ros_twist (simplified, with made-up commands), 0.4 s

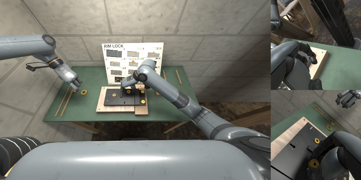R 441 42 946, 1 2 -100, -1 100 2, 16, tips 16 28 124, 25 62 124, 6 60 125, -14 42 56. L 439 355 1007, 0 0 -100, 56 83 0, 20, tips 17 -21 107, 26 -72 109, 6 -43 74, -13 -40 66. Base. Camera 121 0 1453, 55 -1 -84, -1 -100 0

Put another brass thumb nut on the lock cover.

right_twist: {linear: {x: 0.000, y: 0.000, z: -0.004}, angular: {x: 0.00, y: 0.00, z: 0.01}}
right_gripper: {position: 0.002}
right_thumb: {thumb_x: 0.000, thumb_y: 0.000, thumb_z: 0.000}
right_index: {index_x: 0.000, index_y: 0.000, index_z: 0.000}
right_middle: {middle_x: 0.000, middle_y: 0.000, middle_z: 0.000}
right_ring: {ring_x: 0.000, ring_y: 0.000, ring_z: 0.000}
left_twist: {linear: {x: 0.000, y: 0.000, z: 0.000}, angular: {x: 0.00, y: 0.00, z: 0.00}}
left_gripper: {position: 0.021}
left_thumb: {thumb_x: 0.000, thumb_y: 0.000, thumb_z: 0.000}
left_index: {index_x: 0.000, index_y: 0.000, index_z: 0.000}
left_middle: {middle_x: 0.000, middle_y: 0.000, middle_z: 0.000}
left_ring: {ring_x: 0.000, ring_y: 0.000, ring_z: 0.000}
cmd_vel: {linear: {x: 0.000, y: 0.000}, angular: {z: 0.000}}
